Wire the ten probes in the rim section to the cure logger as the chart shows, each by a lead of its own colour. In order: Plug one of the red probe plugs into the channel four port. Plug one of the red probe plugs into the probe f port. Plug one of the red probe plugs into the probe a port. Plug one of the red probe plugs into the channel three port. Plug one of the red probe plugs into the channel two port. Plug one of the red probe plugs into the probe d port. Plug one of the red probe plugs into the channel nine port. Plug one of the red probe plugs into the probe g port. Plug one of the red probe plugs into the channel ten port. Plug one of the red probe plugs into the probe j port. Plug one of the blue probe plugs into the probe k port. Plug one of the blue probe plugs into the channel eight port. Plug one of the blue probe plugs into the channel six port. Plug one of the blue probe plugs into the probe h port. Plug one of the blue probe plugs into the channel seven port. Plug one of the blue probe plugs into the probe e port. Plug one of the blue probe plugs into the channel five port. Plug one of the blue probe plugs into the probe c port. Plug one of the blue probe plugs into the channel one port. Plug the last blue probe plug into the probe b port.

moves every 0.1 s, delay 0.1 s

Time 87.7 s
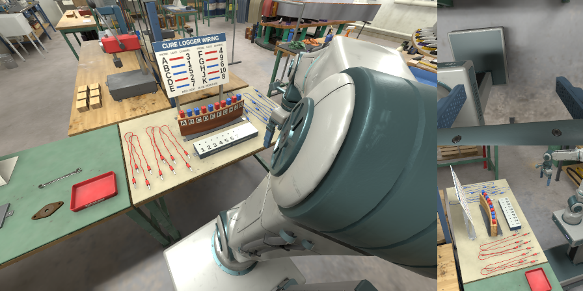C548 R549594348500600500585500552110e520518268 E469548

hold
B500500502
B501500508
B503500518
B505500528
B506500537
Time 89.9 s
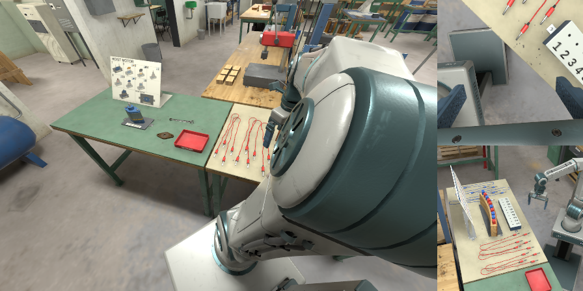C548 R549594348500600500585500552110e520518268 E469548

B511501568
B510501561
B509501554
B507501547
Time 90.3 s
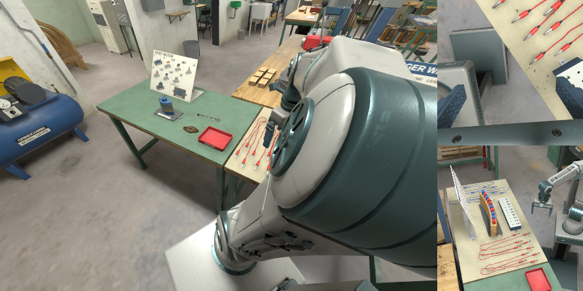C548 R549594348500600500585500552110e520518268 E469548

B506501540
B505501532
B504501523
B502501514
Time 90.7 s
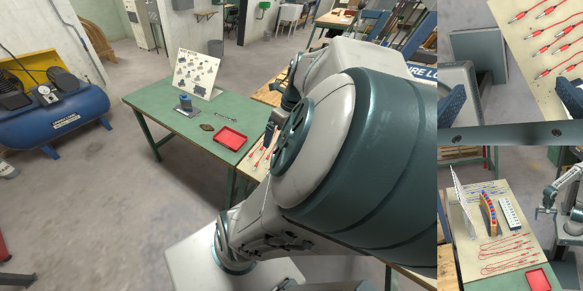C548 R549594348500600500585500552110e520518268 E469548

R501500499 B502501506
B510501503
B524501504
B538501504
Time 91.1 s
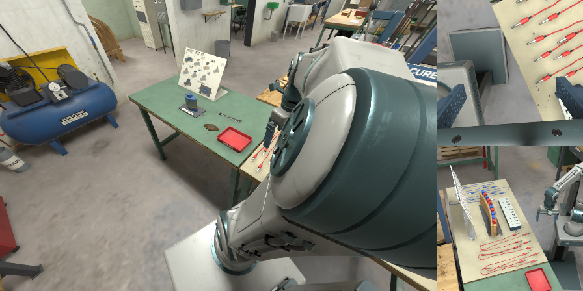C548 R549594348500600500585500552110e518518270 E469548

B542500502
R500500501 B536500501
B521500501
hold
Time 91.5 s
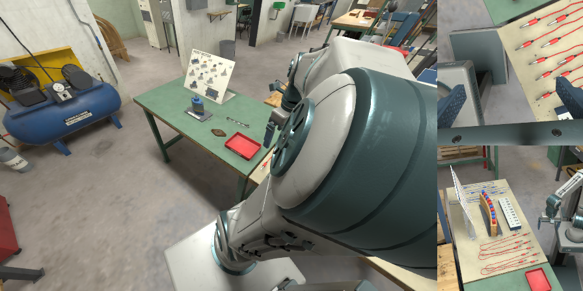C548 R549594348500600499585500552110e520518268 E469548

hold
hold
hold
hold
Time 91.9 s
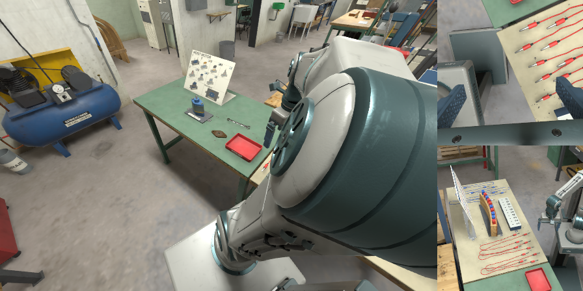C548 R549594348500600500585500552110e520518267 E469548

hold
hold
hold
hold
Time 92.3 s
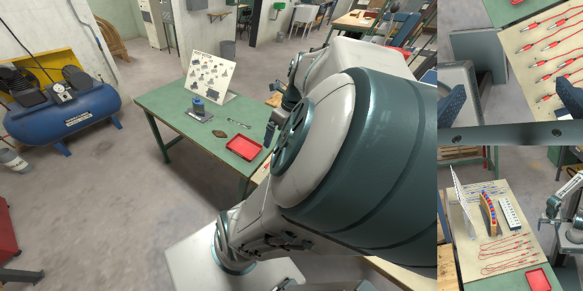C548 R549594348500600500585500552110e520518267 E469548

hold
E490500
E466500
E432499
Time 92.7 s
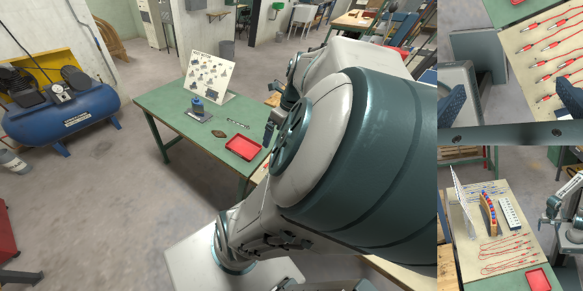C548 R545594350500600500583500556110e519518268 E466548

E399499
E378498
E373498
E386498
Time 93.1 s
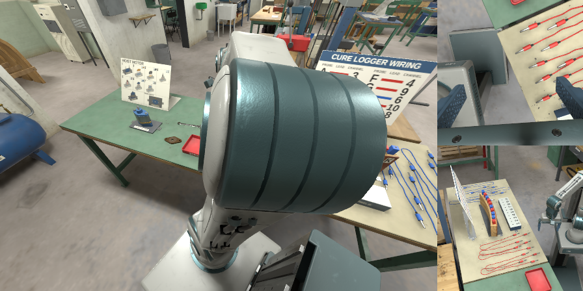C547 R488594359500600500550500587110e500518274 E440547

E414499
hold
hold
hold
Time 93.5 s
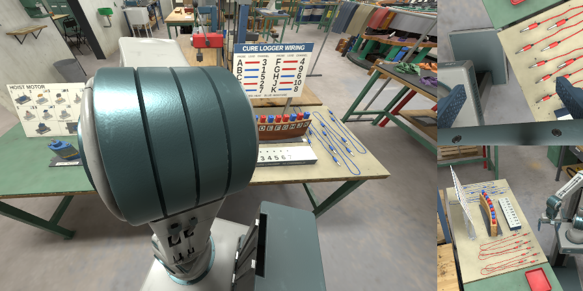C547 R452594351500600500523500597110e488518273 E423547

hold
hold
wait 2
R510506500499502499500
R521512501497505498500
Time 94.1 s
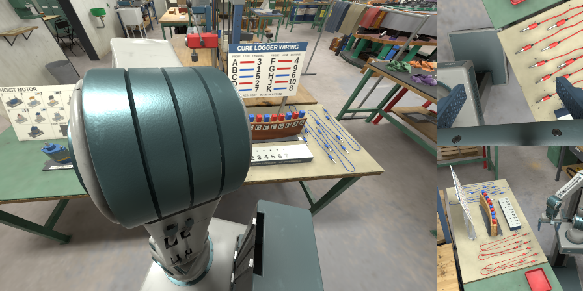C547 R451595350500600500522500598110e488518273 E423547

R530517501495509495500
R535519501493512493491
R538521501492514492500
R540522502492515491476
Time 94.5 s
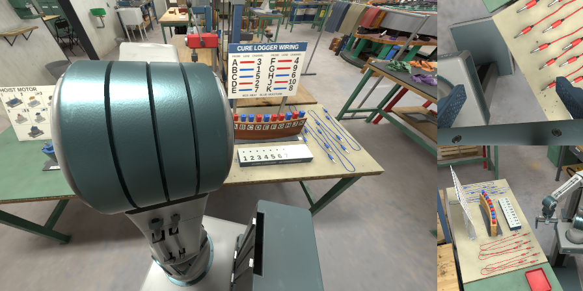C547 R464602351507599491536506593101e482517277 E423547

R540522502492516491500
R539522501492516491484
R540522501492515491500
R540522502492515491483
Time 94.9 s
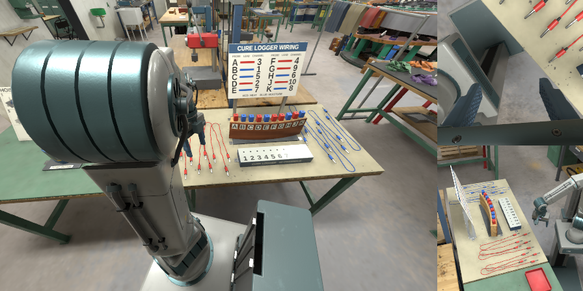C547 R481611351516596476557511581068e470517288 E423547

R539522502492515491500
R539523502492515491484
R538525503492515492500
R535528506492515492493
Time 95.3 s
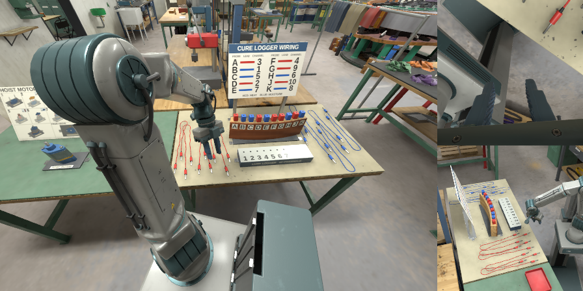C547 R497621352520590461575512565035e457524309 E423547

R529532509492515491500
R521536513492515491500
R513538516492515491500
R506539519492515492500
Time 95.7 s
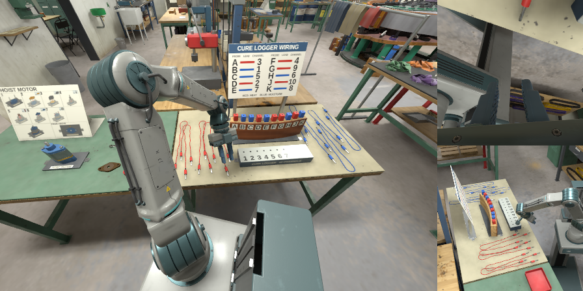C547 R508635356520581445589508545028e451540335 E423547

R499538519492515492500
R496535518493513493500
R496528515495510495500
R497521511497506497500
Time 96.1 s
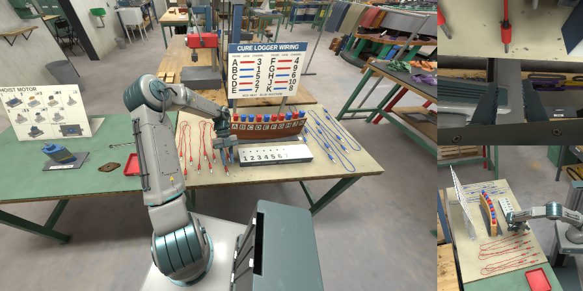C547 R508650364516572433597502525028e450559352 E423547

R499512506499503498500
hold
hold
hold
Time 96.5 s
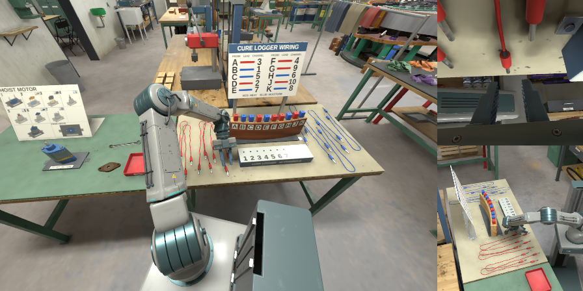C547 R507655367515570431598500521028e450562355 E423547

hold
R498506500
R497513501
R498517501e497513507
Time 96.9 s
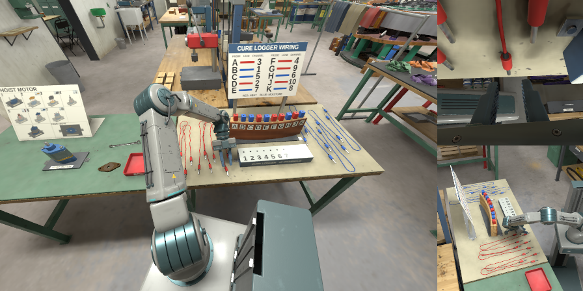C547 R507657367515571431598500521028e450564356 E423547

R500517501
R500514500
R500510499
R500505499
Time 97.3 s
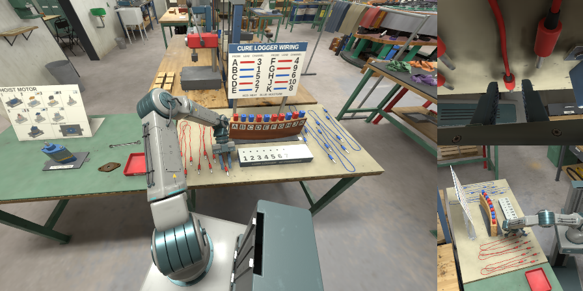C547 R507663367515571431598500521028e449568358 E423547

R500502500
hold
R500500500500500500472
hold
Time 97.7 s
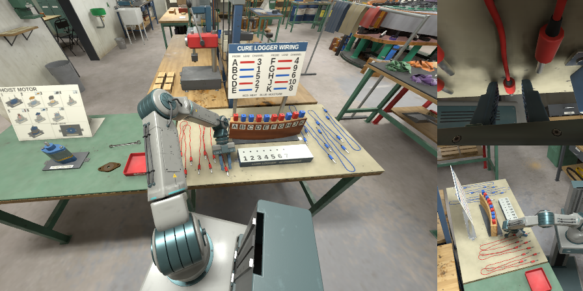C547 R507664367515571431598500521013e449568358 E423547

hold
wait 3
R500489498502499501500
R501479497504499501500
R501473496509498503500
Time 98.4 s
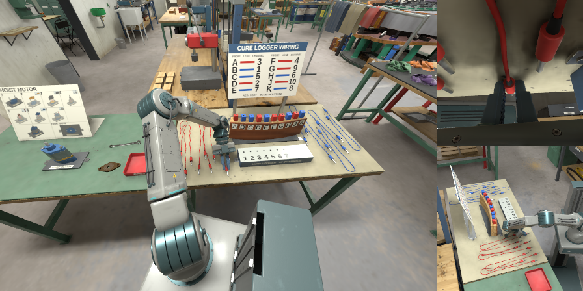C547 R507661366515572432598501522012e449564355 E423547

R501474496513497505500
R501474495516496507500
R501474495517497508500
R501474496517497508500
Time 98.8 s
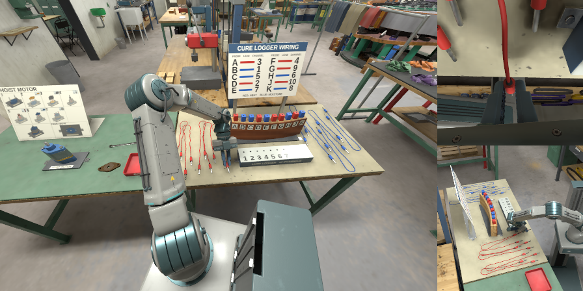C547 R507650365511585448596504527012e453545342 E423547

R502474497516497508500
R504474497516498509500
R507474498517499509500
R512475500517499509500
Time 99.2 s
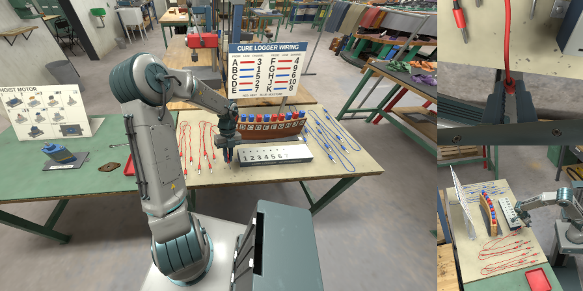C547 R509639363501596471595508531012e462530325 E423547

R515477502517499509500
R520481505516500510500
R524485507516501510500
R527490509516502510500
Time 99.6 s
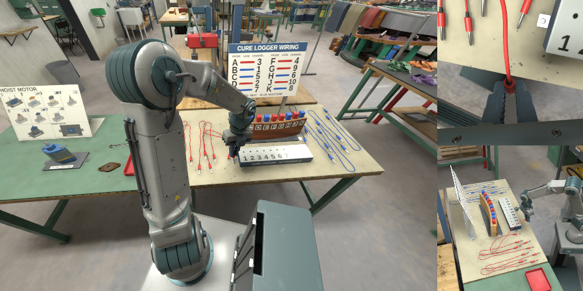C547 R516630365487599495593514535012e472525315 E423547

R528494510517502509500
R530497511517503509500
R530499512516504510500
R531499512516505510500
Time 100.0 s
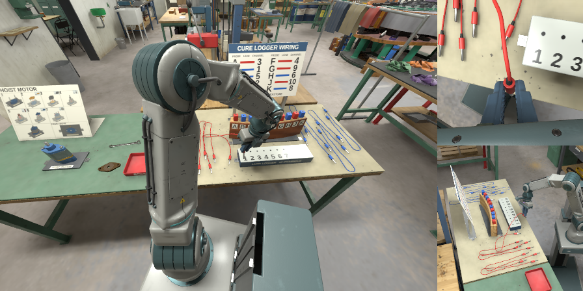C547 R528628369474595519592518535012e483526317 E423547

R532499513516507509500
R532499513516508508500e527513513
R532500513515510507500
R531502515513512503500
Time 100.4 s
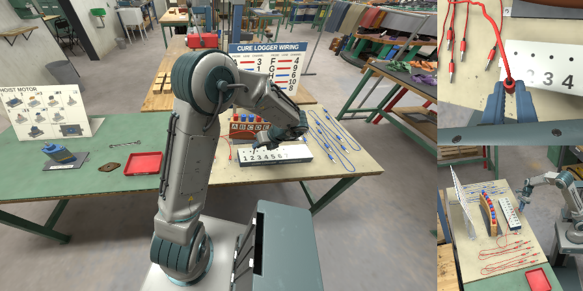C547 R541627374466584543592522531012e494531322 E423547

R529505515511515500500
R524507515509517496500
R518510515507517494500
R513512515505517492500
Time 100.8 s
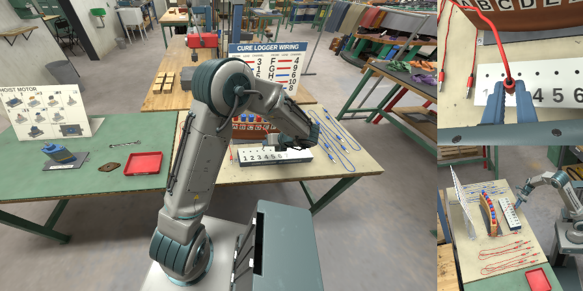C547 R553630381478576561598517513012e498533323 E423547

R509514514504517492500
R505515513504516491500
R502516512503514491500
R500516511502510493500
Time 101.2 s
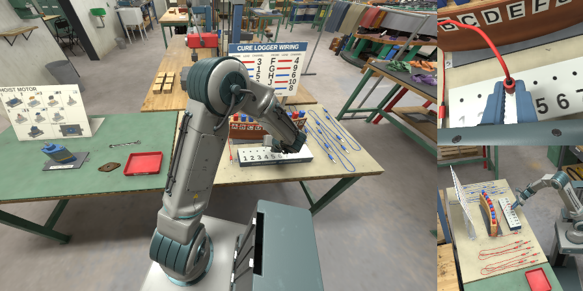C547 R557636387502572569599506491012e495533325 E423547

R499515509501506496500
R499510506500503498500
hold
hold
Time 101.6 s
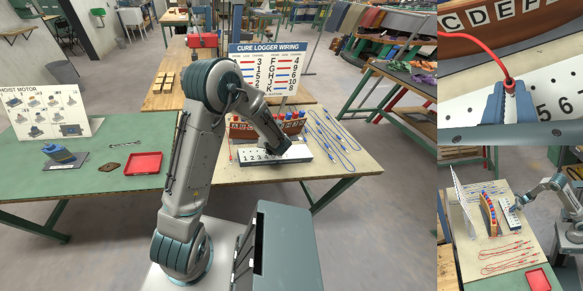C547 R556641391512571569599500483012e494535328 E423547

hold
hold
hold
hold
hold
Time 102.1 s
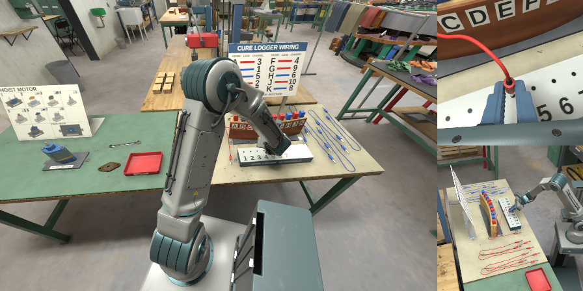C547 R556641391512571569599500483012e494535328 E423547

R500504500501500500500
R500508500
R500509500
R500508500
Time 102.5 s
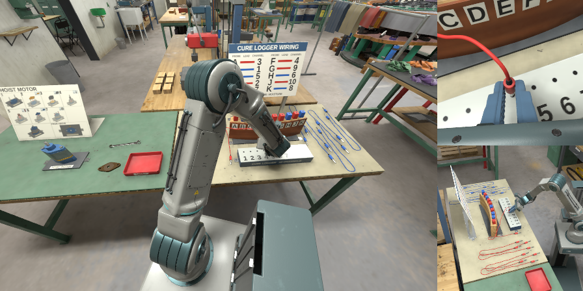C547 R556643391512571570599500483012e495536330 E423547

R500509500
R500512500
R499516500
R499518499
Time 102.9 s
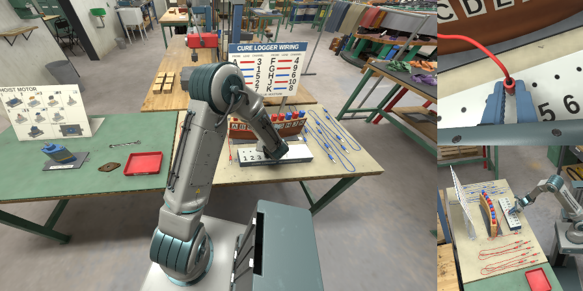C547 R557648391512570570599500483012e496539333 E423547

R499520499
R499520499
R499517500
R499510499
